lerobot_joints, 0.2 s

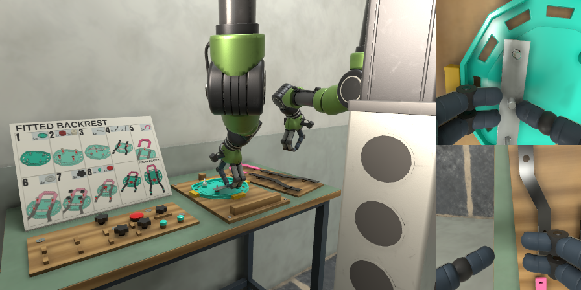R joints 12 -3 95 -41 -78 -107, 448 -381 116, 1 -5 -100, -14 99 -5, 24, tips 0 -21 129, 12 20 131, -12 20 131. L joints -44 2 76 -38 -51 -119, 436 -40 34, 5 0 -100, 100 1 5, 12, tips 0 15 129, 12 -14 131, -12 -14 130. Torso joints 813. Base. Camera -286 511 355, 81 -56 -19, -57 -82 0
{"right_j1.pos": 12.3, "right_j2.pos": -2.8, "right_j3.pos": 95.3, "right_j4.pos": -40.9, "right_j5.pos": -78.1, "right_j6.pos": -106.8, "right_grip.pos": 19, "right_thumb_x.pos": 0.0, "right_thumb_y.pos": -21.4, "right_thumb_z.pos": 129.1, "right_index_x.pos": 11.5, "right_index_y.pos": 19.9, "right_index_z.pos": 130.7, "right_middle_x.pos": -11.5, "right_middle_y.pos": 19.9, "right_middle_z.pos": 130.7, "left_j1.pos": -43.7, "left_j2.pos": 1.9, "left_j3.pos": 76.2, "left_j4.pos": -37.6, "left_j5.pos": -51.2, "left_j6.pos": -118.7, "left_grip.pos": 10, "left_thumb_x.pos": 0.0, "left_thumb_y.pos": 15.3, "left_thumb_z.pos": 129.3, "left_index_x.pos": 11.5, "left_index_y.pos": -13.9, "left_index_z.pos": 130.6, "left_middle_x.pos": -11.5, "left_middle_y.pos": -13.8, "left_middle_z.pos": 130.3, "t1.pos": 812.7, "forward.pos": 0.0, "left.pos": 0.0, "turn_left.pos": 0.0}

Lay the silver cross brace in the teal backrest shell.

{"right_j1.pos": 12.3, "right_j2.pos": -2.8, "right_j3.pos": 95.3, "right_j4.pos": -40.9, "right_j5.pos": -78.1, "right_j6.pos": -106.8, "right_grip.pos": 19, "right_thumb_x.pos": 0.0, "right_thumb_y.pos": -21.4, "right_thumb_z.pos": 129.1, "right_index_x.pos": 11.5, "right_index_y.pos": 20.3, "right_index_z.pos": 130.9, "right_middle_x.pos": -11.5, "right_middle_y.pos": 20.3, "right_middle_z.pos": 130.9, "left_j1.pos": -43.6, "left_j2.pos": 2.0, "left_j3.pos": 76.1, "left_j4.pos": -37.6, "left_j5.pos": -51.1, "left_j6.pos": -118.8, "left_grip.pos": 0, "left_thumb_x.pos": 0.0, "left_thumb_y.pos": 10.3, "left_thumb_z.pos": 127.3, "left_index_x.pos": 11.5, "left_index_y.pos": -11.9, "left_index_z.pos": 130.6, "left_middle_x.pos": -11.5, "left_middle_y.pos": -7.1, "left_middle_z.pos": 126.7, "t1.pos": 812.7, "forward.pos": 0.0, "left.pos": 0.1, "turn_left.pos": 0.0}
